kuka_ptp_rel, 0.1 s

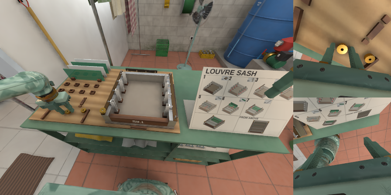R joints 158 73 -117 117 164 -134 93, 401 -363 1058, -1 -1 -100, -1 -100 1, 110. L joints 87 82 -89 104 110 -90 70, 442 466 791, 0 0 -100, 34 -94 0, 37. Torso joints 217. Base. Head 5 50. Camera 197 7 1246, 64 6 -77, 9 -100 0

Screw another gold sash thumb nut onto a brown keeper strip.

L: PTP_REL {A1 0.05, A2 -0.08, A3 0.04, A4 -0.10, A5 0.11, A6 -0.15, A7 0.01}
L: GRIP(0.4)
